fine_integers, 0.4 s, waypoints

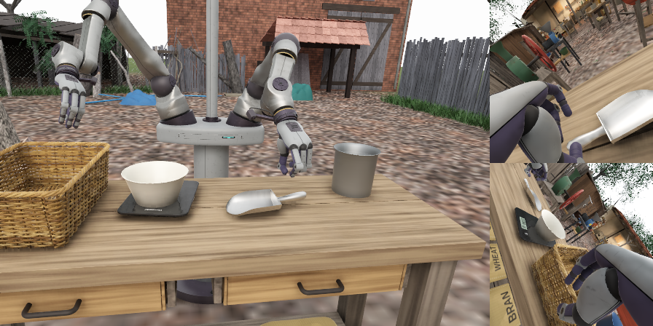R 561 -391 917, 35 -12 -93, 77 60 21, 32, tips 17 27 137, 25 76 138, 5 76 138, -14 77 133. L 755 234 828, 12 4 -99, -94 -31 -12, 20, tips 17 -20 120, 25 -76 115, 5 -36 99, -11 -31 88. Camera 1569 58 1139, -95 6 -32, 5 100 4
56111,-39116,91672,12571,24621,713,3235,1684,2693,13718,2467,7576,13789,550,7580,13768,-1409,7670,13331,75464,23438,82797,-24620,17833,-1092,2000,1735,-1955,11961,2534,-7560,11452,550,-3650,9871,-1090,-3076,8801

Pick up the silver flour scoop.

56118,-39112,91670,12571,24624,709,3259,1699,2701,13719,2475,7557,13785,550,7658,13814,-1436,7664,13335,75559,23670,82845,-24629,17846,-1081,0,1707,-3589,11254,2369,-6359,11417,550,-3687,9909,-1095,-3038,8871
